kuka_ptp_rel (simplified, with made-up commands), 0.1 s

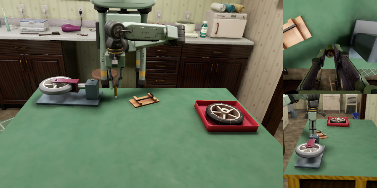R joints -55 107 74 116 67 97 -63, 632 -47 74, 0 0 -100, -2 -100 0, 22. Torso joints 592. Base. Camera 1481 -32 486, -87 11 -48, 10 99 4

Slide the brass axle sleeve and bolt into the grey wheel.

PTP_REL {A1 0.92, A2 1.74, A3 -1.52, A4 -1.74, A5 -1.75, A6 1.10, A7 -0.66}
GRIP(0.1)
